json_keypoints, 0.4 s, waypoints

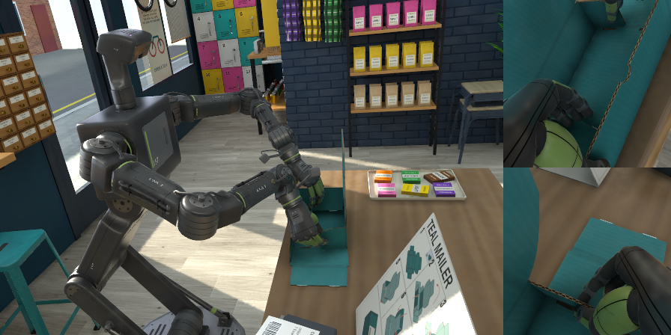R 587 -99 855, 48 32 -82, 13 -95 -29, 0, tips 16 36 123, 18 47 121, 6 45 62, -11 43 56, -22 41 51. L 513 100 873, -6 7 -100, -84 54 9, 55, tips 15 -11 125, 21 -78 125, 4 -82 125, -12 -82 122, -27 -84 109. Base. Camera 662 -1068 1523, -24 89 -40, 97 21 -12
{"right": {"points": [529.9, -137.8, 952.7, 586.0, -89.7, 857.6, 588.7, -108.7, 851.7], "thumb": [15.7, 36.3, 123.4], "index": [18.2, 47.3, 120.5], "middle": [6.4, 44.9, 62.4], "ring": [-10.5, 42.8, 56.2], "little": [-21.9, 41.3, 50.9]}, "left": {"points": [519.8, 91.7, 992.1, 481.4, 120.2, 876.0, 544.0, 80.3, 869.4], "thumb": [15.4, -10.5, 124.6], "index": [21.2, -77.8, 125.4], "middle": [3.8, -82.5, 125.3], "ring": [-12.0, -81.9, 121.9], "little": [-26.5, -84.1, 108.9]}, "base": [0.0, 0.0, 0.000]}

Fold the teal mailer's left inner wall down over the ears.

{"right": {"points": [530.9, -137.4, 940.7, 583.7, -89.6, 843.6, 586.2, -108.8, 837.6], "thumb": [20.5, 67.1, 109.1], "index": [21.1, 29.1, 110.5], "middle": [6.3, 44.9, 63.2], "ring": [-10.7, 43.1, 56.1], "little": [-21.5, 41.3, 50.8]}, "left": {"points": [522.0, 94.7, 988.1, 483.5, 121.7, 872.4, 541.7, 85.9, 865.1], "thumb": [15.6, -14.0, 124.4], "index": [21.2, -78.0, 125.7], "middle": [3.8, -79.7, 125.1], "ring": [-12.0, -74.9, 121.9], "little": [-27.5, -77.9, 109.1]}, "base": [0.0, 0.1, 0.001]}
